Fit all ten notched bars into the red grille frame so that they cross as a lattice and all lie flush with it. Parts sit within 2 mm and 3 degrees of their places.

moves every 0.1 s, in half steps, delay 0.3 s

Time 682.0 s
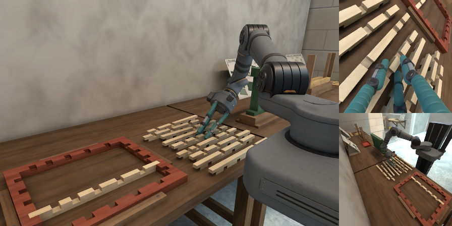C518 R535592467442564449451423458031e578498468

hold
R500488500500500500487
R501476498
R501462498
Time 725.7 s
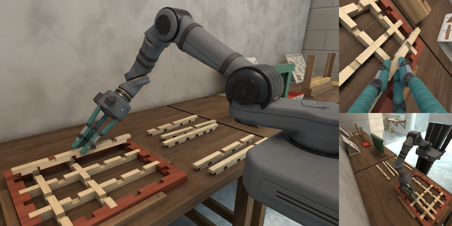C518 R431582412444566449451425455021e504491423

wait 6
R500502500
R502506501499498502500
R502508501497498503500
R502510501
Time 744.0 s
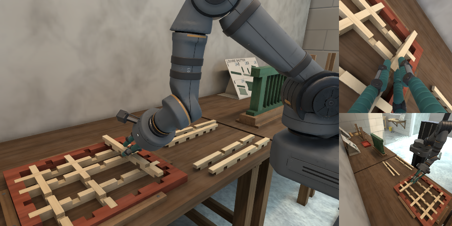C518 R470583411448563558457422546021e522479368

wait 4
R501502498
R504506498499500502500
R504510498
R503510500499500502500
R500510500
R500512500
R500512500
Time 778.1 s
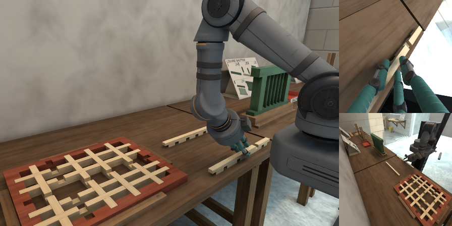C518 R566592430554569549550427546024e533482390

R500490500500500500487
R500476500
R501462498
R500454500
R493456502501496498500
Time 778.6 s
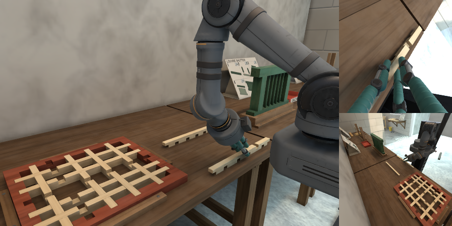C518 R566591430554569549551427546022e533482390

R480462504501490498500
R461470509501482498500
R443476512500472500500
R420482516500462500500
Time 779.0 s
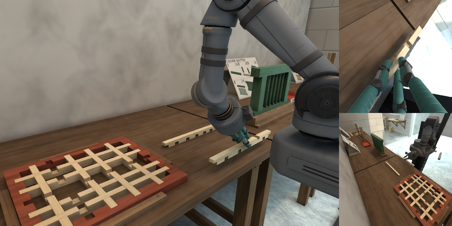C518 R566582430553569549550427547021e538474386

R402488519500452500500
R387494522500444500500
R380498521500438500500e502502476
R375500517500434500500e507504480
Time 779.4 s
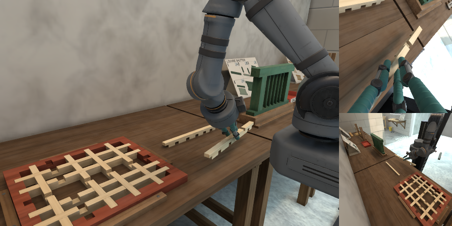C518 R554577432543569559540427556021e539470380

R376498513499432502500
R377500509499430502500
R380500505499430502500
R383500495499428502500
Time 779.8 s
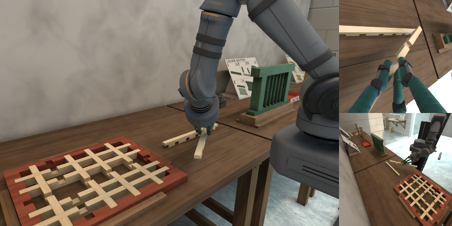C518 R529576437514568572511427567021e539470375

R387500488497426503500
R395500479497426503500
R401500471499426502500
R406500462499424502500
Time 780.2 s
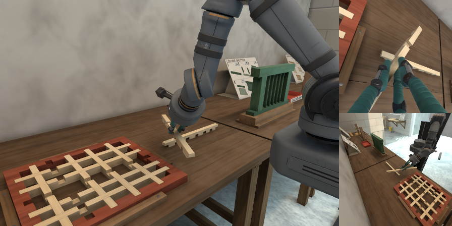C518 R503576438478568570476427564021e540470377

R414502453497424500500
R425502446497424500500
R431502439497424500500
R437500428496422502500
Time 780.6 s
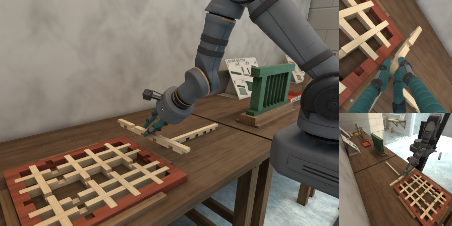C518 R481575432445568548447427542021e542471383

R444502424496422502500
R451502419497424500500
R456504416497426500500
R463508416497430500500
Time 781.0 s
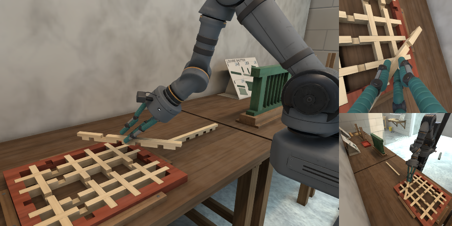C518 R465575419428569512432427508021e538471395

R470512424497436500500
R477516438499448502500
R483518452499460502500
R490518465499474502500
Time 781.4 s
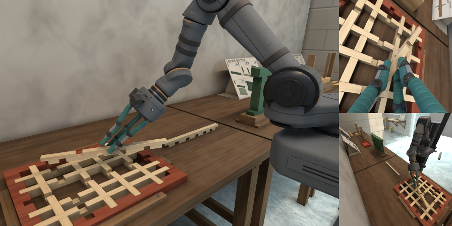C518 R455576402433569473437428472021e529474405

R496520480500486500500
R498518490500494500500
R498514499
hold
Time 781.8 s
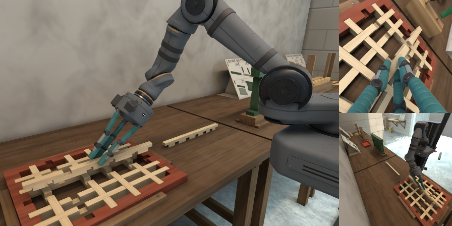C518 R451580391444569453449427454021e521480409

hold
hold
R500500500
hold
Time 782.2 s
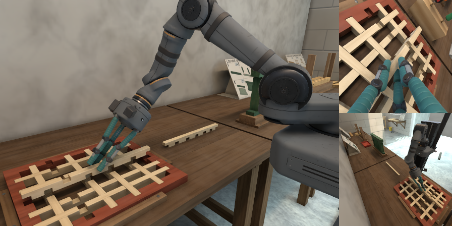C518 R451583389445569452450427453021e519483410

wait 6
R502502501
R502506501497500500500
R503508503
R502510501497498500500
R502512501
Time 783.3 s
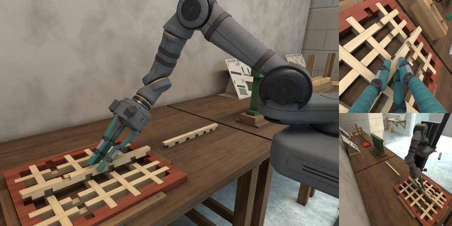C518 R451583389445569452450427453021e519483410

R500512500
R500510500
R501512498
R500512500
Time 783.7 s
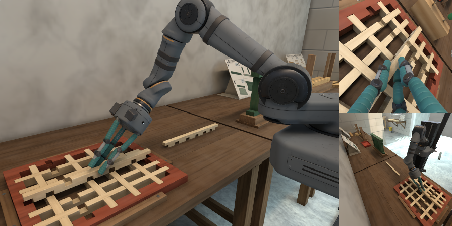C518 R451586390446568450450426454021e518485412

R500512500
hold
R500504500
R501504498
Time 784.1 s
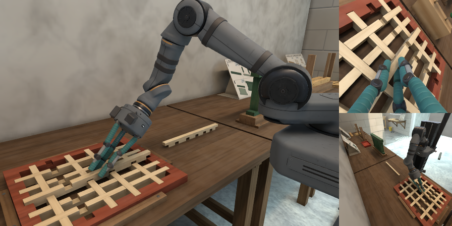C518 R451588390445567450451426454021e517487412

R503506500
R501508498
R500510500
R500510500
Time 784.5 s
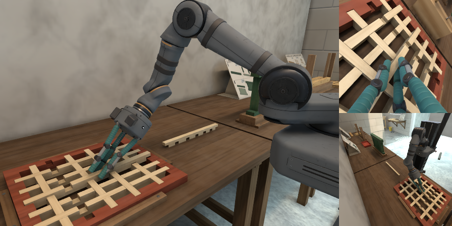C518 R451589390445568450450426454021e517488413

R500510500
hold
hold
R500504500
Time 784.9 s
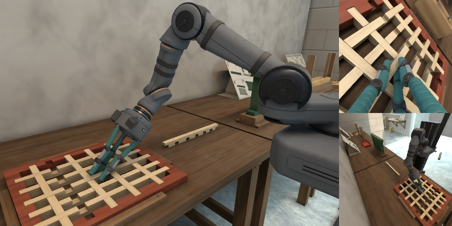C518 R451591390445567450451426454021e516489413

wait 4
R500500500500500500500
hold
hold
hold
R500500500500500500510
hold
hold
hold
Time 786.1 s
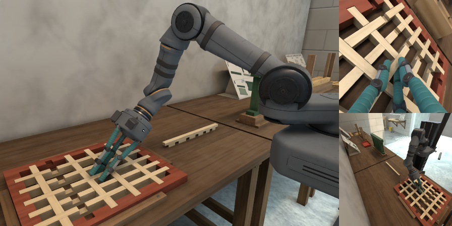C518 R451591390445567450451426454021e516489413

hold
hold
R500492500
R500480500
R500464500
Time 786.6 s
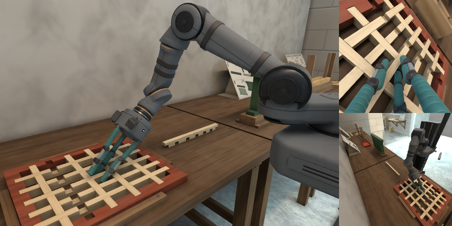C518 R451591390445567450451426454031e516489413

R502454501
R505456507
R512464513500500497500
R525470529
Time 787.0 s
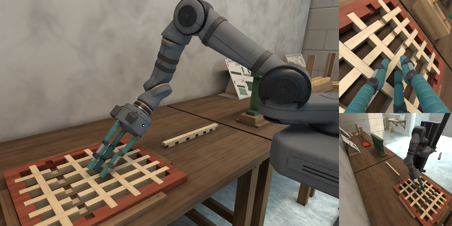C518 R451586390445567450451426454031e518486412

R537476542
R554482559501500498500
R565488571
R573492583501500498500
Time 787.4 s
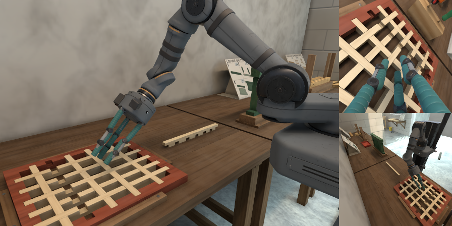C518 R455578394446568451450427454031e523479413

R580496591e550492561
R583500594501498496500
R583502591
R583502594503498497500
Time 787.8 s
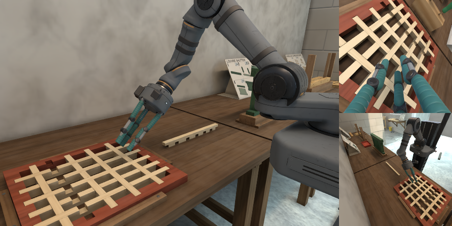C518 R470576410446569452449428453031e532475423

R584500595503500497500
R584500593503500497500
R583500591501500496500
R583502594501500496500e553514555
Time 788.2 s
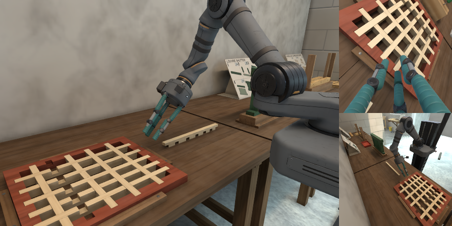C518 R488576431447571453448429452031e543474437

R581504593503500497500
R578508585503500497500
R570514578503500497500
R556518566
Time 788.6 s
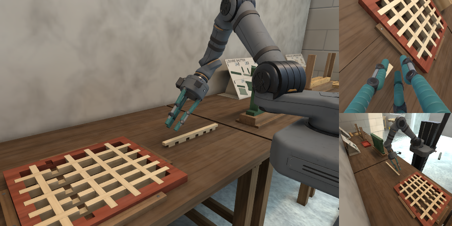C518 R506576451449572454446431451031e555475450

R544520550501500498500
R530522533
R517522520501500498500
R507520511
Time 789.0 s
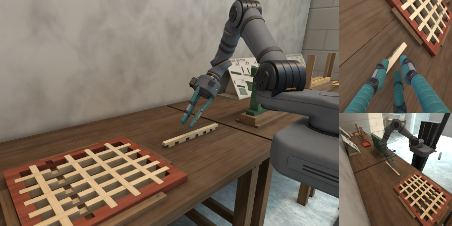C518 R520579466450574455445432451031e565479461

R502516504
hold
hold
hold
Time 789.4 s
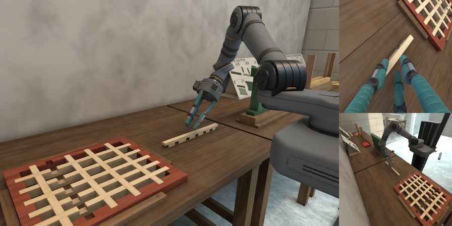C518 R523583470450574455445433450031e568483466

R499516502501500498500
R499532502
R497536500
R500528500
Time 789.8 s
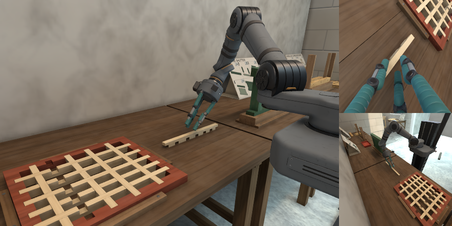C518 R523584470450574455445433450031e568483467

R500518500
R502510501
hold
hold
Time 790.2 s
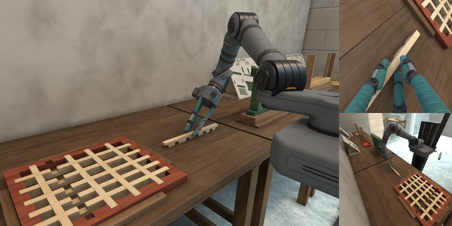C518 R523591470451575455445433450031e567488469

R500500500500500500489
hold
hold
hold
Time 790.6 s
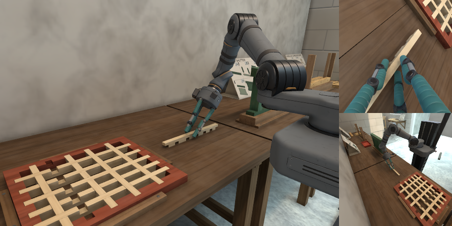C518 R523592471451575455445433450031e567489470

hold
hold
R500488500500500500487
R500476500
R500462500
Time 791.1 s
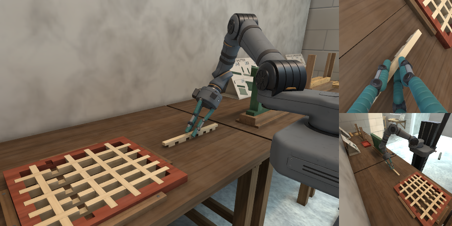C518 R523592470451575455445433450022e567489470

R500454497
R495456493500502500500
R486462486500506500500
R474470475500512500500
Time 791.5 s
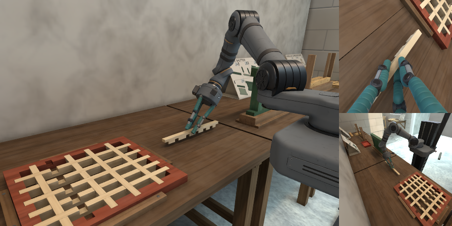C518 R523587471451575455444434450021e568485468

R462476465500516500500
R448482450500524500500e475472440
R436488440499530502500e470468424
R426492429500534500500
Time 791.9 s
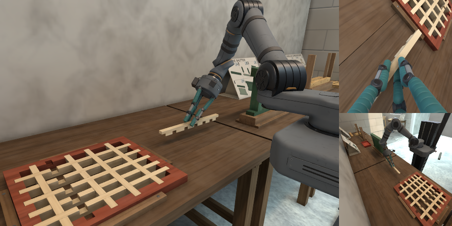C518 R520579468449575458442434452021e567478461

R423496427498536499500
R425500428498536499500
R425500428500536500500
R427500428500534500500
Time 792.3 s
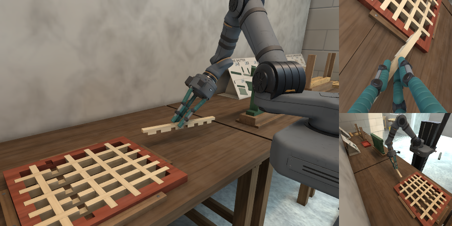C518 R507576455440575470434434466021e561471446

R427500428500534500500
R428500431500536500500e458498388
R428498433502536501500
R428498433503534500500
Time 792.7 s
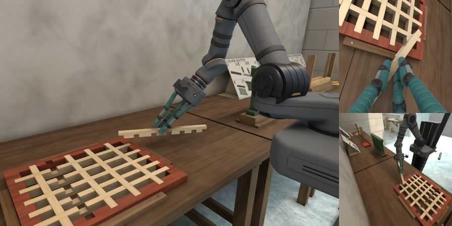C518 R491576440435575487427434485021e551467427

R429498435503534500500
R428498436502534501500
R430498438502534501500
R440496447502530501500
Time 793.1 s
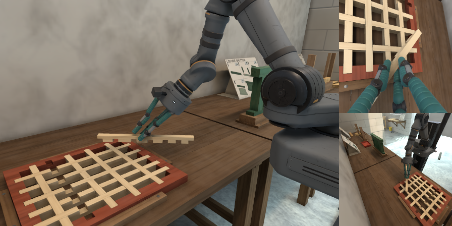C518 R475576425434575504425434505021e542467404

R451496456502524501500
R457496464502520501500e499534431
R461496469502518501500e497534442
R465496470502516501500
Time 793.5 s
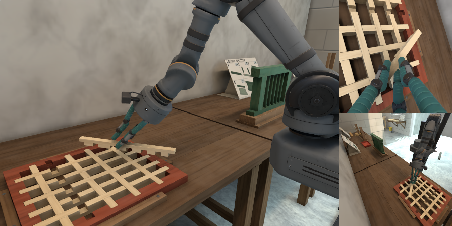C518 R461576411437575519428434522021e536471383

R468498476502514501500
R468500478502514501500
R471498478502514501500
R466498472502516501500
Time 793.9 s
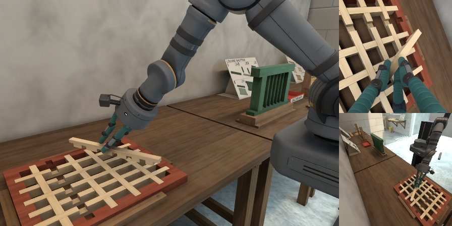C518 R453576403440575527432434532021e535476371

R457500464500520500500
R453502457500524500500
R449506452500524500500
R446510446499526502500
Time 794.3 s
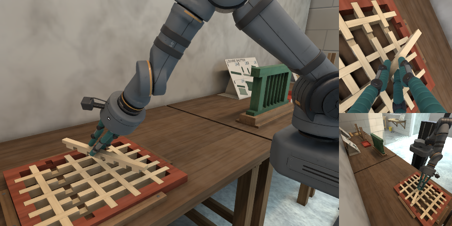C518 R447576398443574534436433538021e527476367

R453516450499524502500
R463520460499518502500
R474520475499512502500
R485520484499508502500
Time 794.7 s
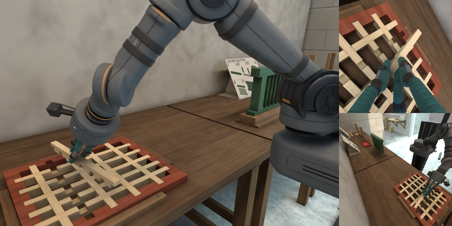C518 R436577388450575544444433549021e517483360

R491518492
R497514495
R500508497
hold
